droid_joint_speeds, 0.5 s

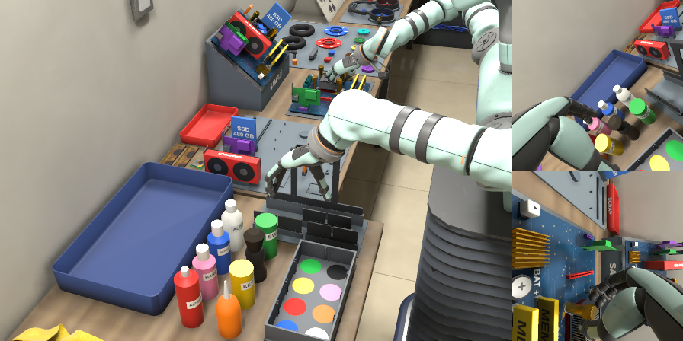R joints 57 96 -55 126 55 -65 51, 524 -382 64, 25 -52 -82, 90 44 0, 26, tips 13 20 104, 20 59 105, 6 59 105. L joints 69 128 -46 123 -90 66 -172, 425 407 234, -6 0 -100, -100 -1 6, 81, tips 13 10 103, 18 -89 104, 3 -90 105. Torso joints 159. Base. Camera 215 1151 841, 30 -76 -58, -94 -34 -4

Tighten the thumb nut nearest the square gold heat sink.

[-0.01, -0.01, 0.00, 0.00, -0.01, 0.00, 0.00, 0.79, 0.001, 0.012, 0.000, 0.001, -0.009, -0.001, 0.000, -0.008, -0.001, 0.00, 0.00, 0.00, 0.00, 0.00, 0.00, 0.00, 0.00, 0.000, 0.000, 0.000, 0.000, 0.000, 0.000, 0.000, 0.000, 0.000, 0.000, 0.000, 0.000, 0.000]
